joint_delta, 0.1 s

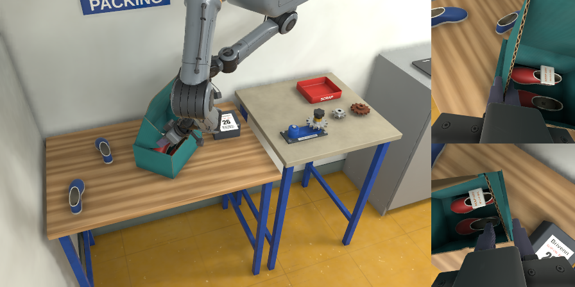R joints 14 10 -84 84 18 -66 53, 296 84 201, 39 12 -91, 27 -96 -2, 31. L joints -26 37 -51 93 50 -27 47, 234 304 167, 66 21 -72, 33 -95 2, 6. Torso joints 763. Base. Camera -623 979 1083, 50 -57 -65, -75 -66 0

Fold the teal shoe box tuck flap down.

R511528482578526447488469 L500497499498504502498494
